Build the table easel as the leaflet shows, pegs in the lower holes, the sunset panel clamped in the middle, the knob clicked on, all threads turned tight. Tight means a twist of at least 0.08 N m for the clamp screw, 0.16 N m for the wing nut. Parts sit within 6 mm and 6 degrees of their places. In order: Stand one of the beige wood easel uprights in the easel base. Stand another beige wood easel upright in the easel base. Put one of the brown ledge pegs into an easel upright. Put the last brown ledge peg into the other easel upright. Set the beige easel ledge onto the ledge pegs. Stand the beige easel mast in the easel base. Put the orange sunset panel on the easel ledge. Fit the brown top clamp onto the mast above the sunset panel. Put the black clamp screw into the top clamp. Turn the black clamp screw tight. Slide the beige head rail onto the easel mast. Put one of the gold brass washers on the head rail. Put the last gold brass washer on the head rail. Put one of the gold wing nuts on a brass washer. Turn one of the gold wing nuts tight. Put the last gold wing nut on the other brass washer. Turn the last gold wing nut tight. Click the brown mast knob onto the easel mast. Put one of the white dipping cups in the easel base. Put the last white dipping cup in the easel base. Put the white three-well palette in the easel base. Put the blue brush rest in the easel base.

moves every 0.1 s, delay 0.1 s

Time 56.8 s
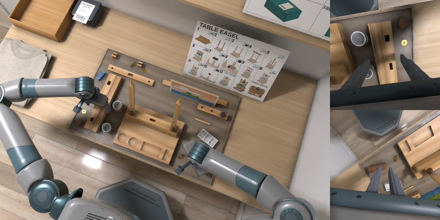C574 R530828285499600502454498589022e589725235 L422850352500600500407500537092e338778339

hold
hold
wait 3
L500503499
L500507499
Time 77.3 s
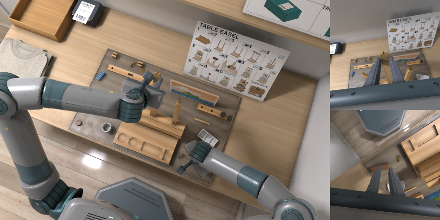C574 R531828284500600500454500589022e590725234 L492757351525574562593500463025e391695313

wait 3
L498499499
hold
hold
L498501498e502499499
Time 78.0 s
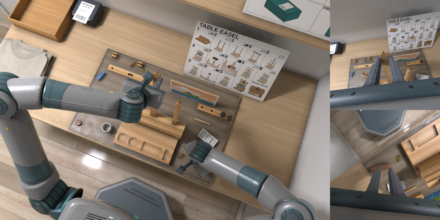C574 R531828284500600500454500589022e590725234 L492757351525574562593500463025e391695313

L498504498
L498509497
L498514496
L497518495
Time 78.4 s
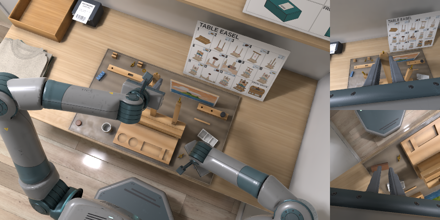C574 R531828284500600500454500589022e590725234 L492758350525574562593500463025e391695313

L497520495
L497519495
L497517495
L498514496
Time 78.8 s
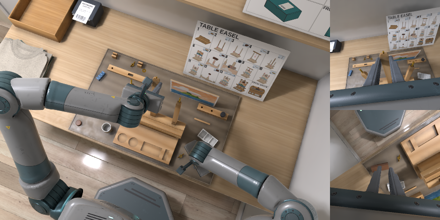C574 R531828284500600500454500589022e590725234 L492765349525574562593500463025e392696314

L498510497
L498507497e504500500
L498504498
hold
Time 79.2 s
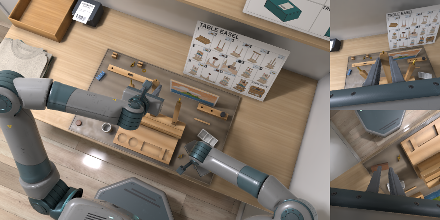C574 R531828284500600500454500589022e590725234 L491768348525574562593500463025e393697315

L499500499
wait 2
L499502498
L499504498
L498510497
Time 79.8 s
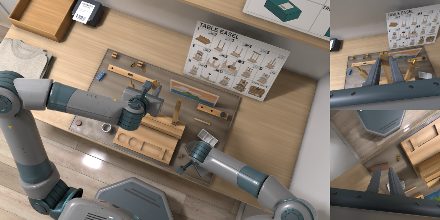C574 R531828284500600500454500589022e590725234 L491769348525574562593500463025e393696314

L498514496
L497519495
L497520495
L497519495
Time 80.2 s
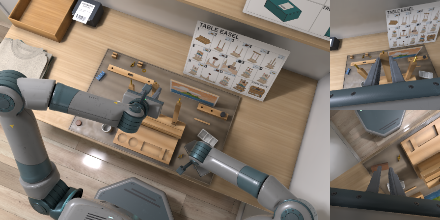C574 R531828284500600500454500589022e590725234 L491774347525574562593500463025e394697315

L497515496
L498511497
hold
hold
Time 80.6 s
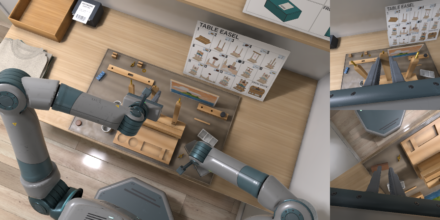C574 R531828284500600500454500589022e590725234 L490779346525574562593500463025e395698317

L499501499
hold
hold
L499501499500500500519
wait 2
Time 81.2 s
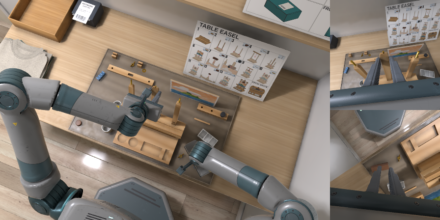C574 R531828284500600500454500589022e590725234 L490780346525574562593500463042e396698317

hold
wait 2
R500498507500501500500 L497496497
R502496517500503500500 L495492493
R505493534500506500500 L487488487498500501500e488494492
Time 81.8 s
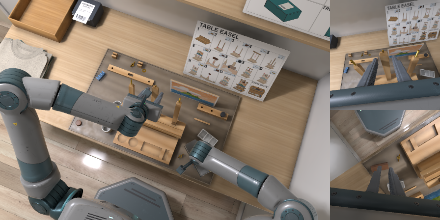C574 R531828285500600500454500589022e590725234 L490779346525574562593500463044e396698317

R507489548500510500500 L477487482495500502500e478494491
R509484562500516500500 L460489478490500504500
R511479570500520499508e479497535 L445494476485500506500
R511476575501524499500e475496537 L431499478480500508500
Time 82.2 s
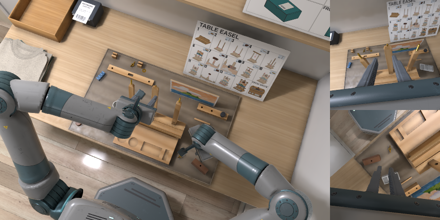C574 R534824301499600499466500594022e587726241 L483776340523578558593500463044e389696314

R512476577501526499500e472497539 L422502481476500509500
R512478578501528500500e470501542 L417503484474500510500
R513481578501530500500e468505545 L416501487474500511500
R513487578501530500500e465511549 L416500489474500511500
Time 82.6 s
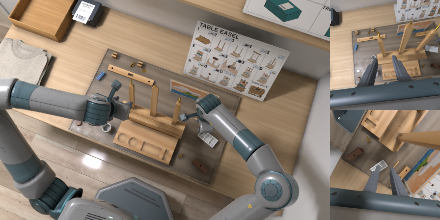C574 R538817326499600499494501600030e579725253 L458776335515592537593499463044e367703316

R513494578501528499500 L417498489475500510500e442548512
R512502574501525499500 L420498488478500509500e448548510
R511508568501521499500 L427498487481500508500e455542505
R509511553502515499500 L441498487486500507500
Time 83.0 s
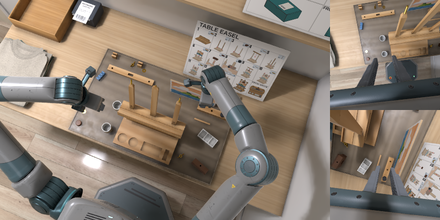C574 R541815350499600499524501597030e567729269 L433776332506599512593499463044e347717318

R507510536502510499500 L458498488490500506500
R505507520 L476498491
hold
hold
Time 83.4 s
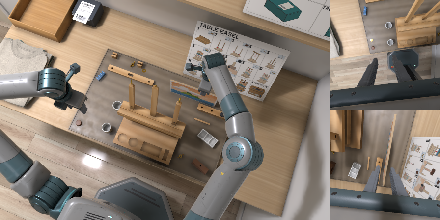C574 R543819363500600500535500594030e560736279 L419776329501600501593500463044e337725318

hold
hold
R500499498500500500500
hold
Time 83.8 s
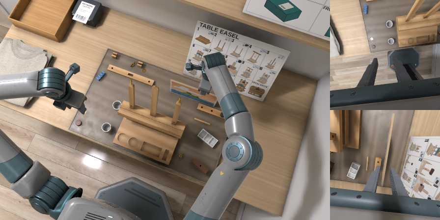C574 R543819363500600500535500594030e559737280 L419776329500600500593500463044e337726318

hold
hold
L501499498
L502499498
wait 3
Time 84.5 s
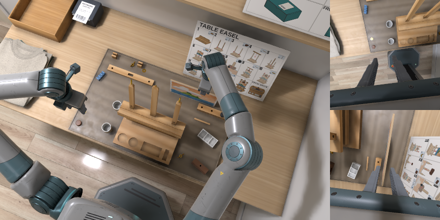C574 R543819363500600500535500594030e559737280 L419776328500600500593500463044e337725318

hold
R500503499
R501507499
R501515499
R501520499e505517506
R500523498e508521505
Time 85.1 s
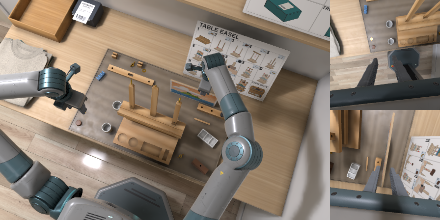C574 R543821363500600500535500594030e560738280 L419776328500600500593500463044e337725318

R500521499e508521505
R500515499
R501510499 L501498498
hold
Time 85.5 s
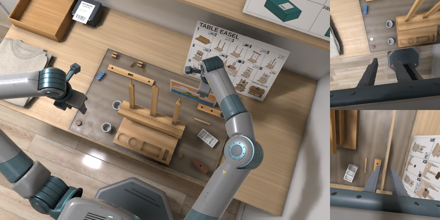C574 R543828363500600500535500594030e562743281 L419776329500600500593500463044e337725318

R500502498
hold
R500499498500500500470
hold
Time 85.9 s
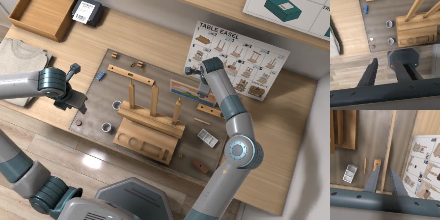C574 R543829363500600500535500594030e563744282 L419776328500600500593500463044e337725318

hold
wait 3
R501496499
R501492499
R500485499
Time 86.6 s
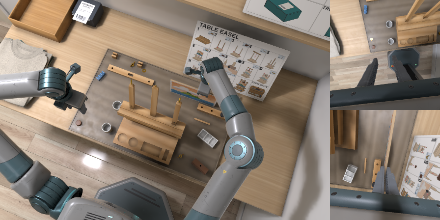C574 R543829363500600500535500594005e562744282 L419776328500600500593500463044e337725318

R501478498
R504471494
R510467489
R521464478
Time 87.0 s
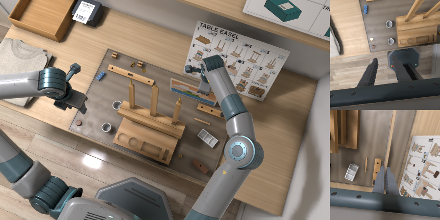C574 R544824363500600500535500594005e562742281 L419776328500600500593500463044e337725318

R530462468
R538458456499500501500e529474460
R540455448 L501499498500500500500
R536451443498501501500
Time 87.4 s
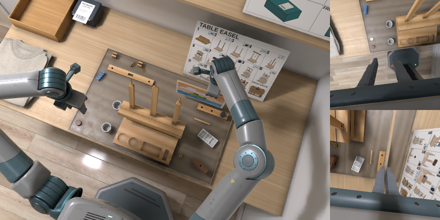C574 R552812355500600500535500594005e569735271 L419776328500600500593500463044e337725318

R530448440497501501500
R521444440497501501500
R512441440496500502500e513473452
R501439440495500502500e506472456
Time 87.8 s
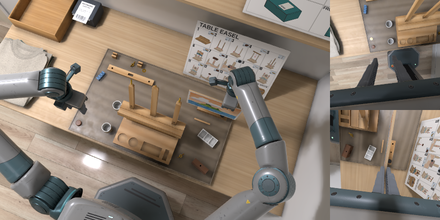C574 R562796337499600498536502593005e578725254 L419776328500600500593500463044e337725318

R490438442495500502500e499471461
R476439447494500502500e493472469
R464442452494501502500e487472477
R449450462493501503500e479473490
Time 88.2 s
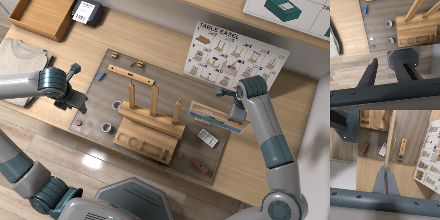C574 R561777319497600494535507593005e580716240 L419776328500600500593500463044e337725318

R438459472493500503500e473474501
R429474487493500503500e467478516
R424488500494500502500e463483528
R424505514495500502500e461491539
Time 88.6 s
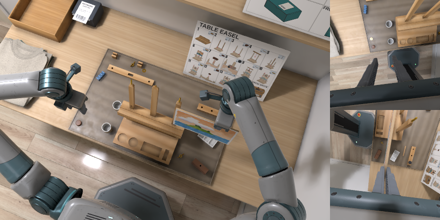C574 R544763309495599487536514592005e573707237 L419776328500600500593500463044e337725318

R427518524496500502500e461499547
R434529533497500502500e463507552
R441536537498500502500e464513554
R451540538e467517551
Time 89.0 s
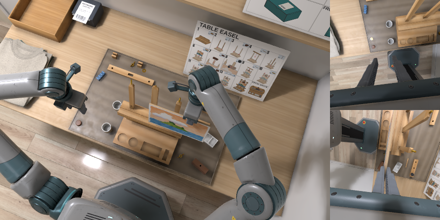C574 R520767315493598482535520591005e560705250 L419776328500600500593500463044e337725318

R459539536
R468536532500501501500
R474532528
R480528524
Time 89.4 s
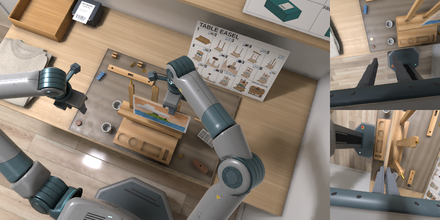C574 R506779327493598480535521591005e550710265 L419776329500600500593500463044e337725318

R483524521
R488518516
R491513511
R495507506
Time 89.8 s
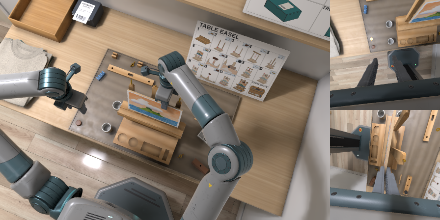C574 R499788335492598480536522591005e545716273 L419776328500600500593500463044e337725318

hold
hold
hold
hold
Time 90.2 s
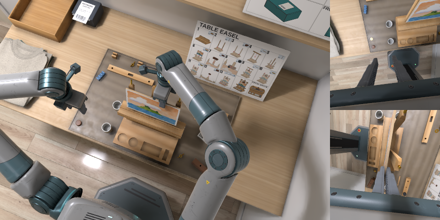C574 R498790337492598480536521591005e544717275 L419776328500600500593500463044e337725318

R501500499
R501502500
R502506500
R502509501
R502511500e499505505
R501512499500499500500
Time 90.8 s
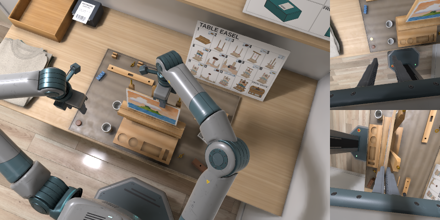C574 R498792337492598480536521591005e544718276 L419776328500600500593500463044e337725318

R500511498
R500510497
R500507497
hold
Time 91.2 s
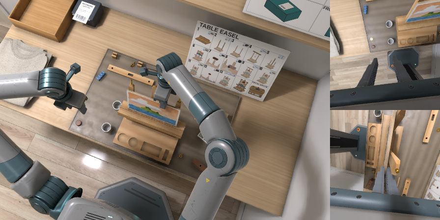C574 R498796337492598480535522591005e544719276 L419776328500600500593500463044e337725318

R500502498
hold
hold
hold
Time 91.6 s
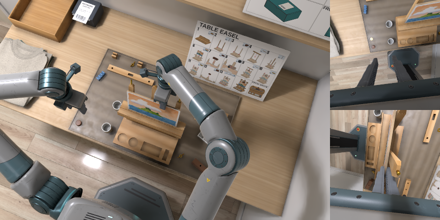C574 R498797337492598480535522591005e545719276 L419776328500600500593500463044e337725318

hold
R501499498500500500519
hold
hold
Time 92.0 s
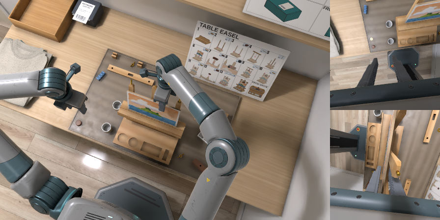C574 R498797337492598480535522591024e545719277 L419776328500600500593500463044e337725318

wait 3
R501494499
R501488500
R503475501
R506463501500499501500
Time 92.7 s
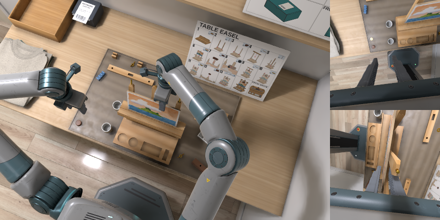C574 R499795337492598480535522591024e544719276 L419776328500600500593500463044e337725318

R511447498500498503500e497489493
R517436493499496505500e500487489
R525429485498494507500e507486484
R532431477498492508500
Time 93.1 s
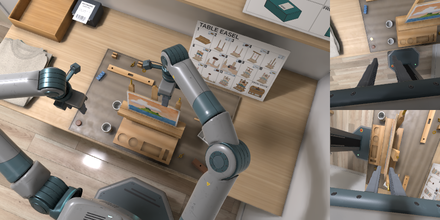C574 R502779337490597479532523592024e544715274 L419776328500600500593500463044e337725318

R540447468498488509500
R545469460499485509540
R546500455500482509540e554508467
R544527453501481509540e560516465
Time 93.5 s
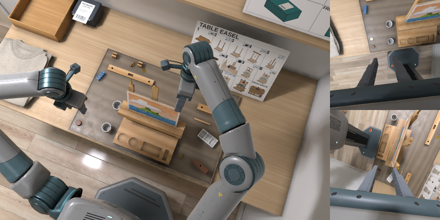C574 R514763328483596476517527595060e552712266 L419776328500600500593500463044e337725318

R539549455502481508540e561524467
R533563458502482507500e558532471
R528572462503482506500e553537476
R524576464503482506500e548540479
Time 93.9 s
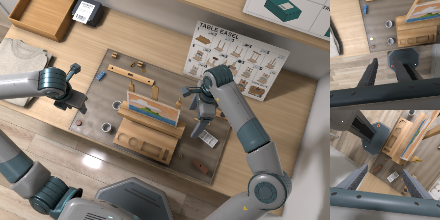C574 R527779314480595474495525597104e572718254 L419776328500600500593500463044e337725318

R522578466503482506500e544543482
R520579467503482506500e540546484
R519580468504481507500e537548485
R518580469504479507500e534550486
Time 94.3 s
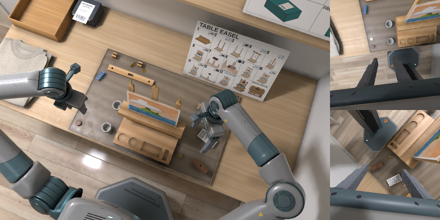C574 R534804304479594473474521594104e587731247 L419776328500600500593500463044e337725318

R518580470504477509500e532552485
R517579470505475510500e529554485
R516574471505473512500e525554486
R514566473506472513500e522550484
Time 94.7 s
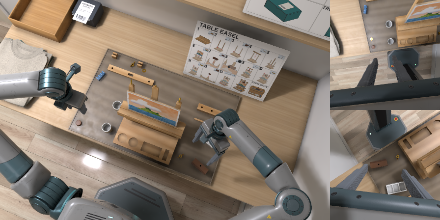C574 R540830294477593472449513585104e598747242 L419776328500600500593500463044e337725318

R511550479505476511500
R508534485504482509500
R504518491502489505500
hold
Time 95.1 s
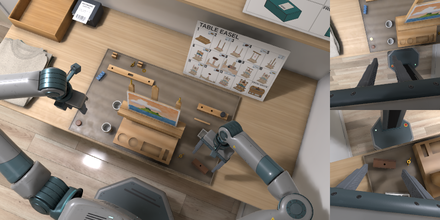C574 R544847288472591470427501569104e604763237 L420776328500600500593500463044e337725318

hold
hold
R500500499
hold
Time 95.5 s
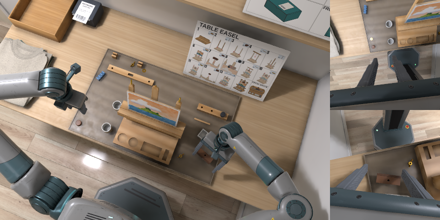C574 R544847287473591470426500567104e605763237 L419776328500600500593500463044e337725318

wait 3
R499500499
hold
hold
R496494503501500499500
R493488508503500498500
R487478515507500494500
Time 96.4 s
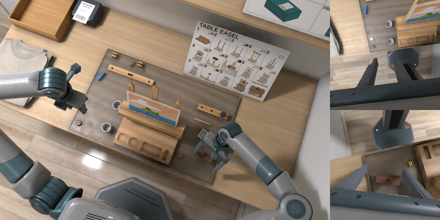C574 R543847288473592470426500567104e604763238 L420776328500600500593500463044e337725318

R484472520511500490500
R487474520517500485500
R496482517520500482500e490468502
R509500512519500483500e496480496
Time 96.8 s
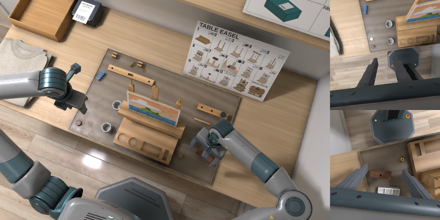C574 R539840294484597482426500567104e602756241 L419776328500600500593500463044e337725318

R519516506516499486500e501494493
R522524502510500491500
R518522500506500495500
R512514499 L500499499
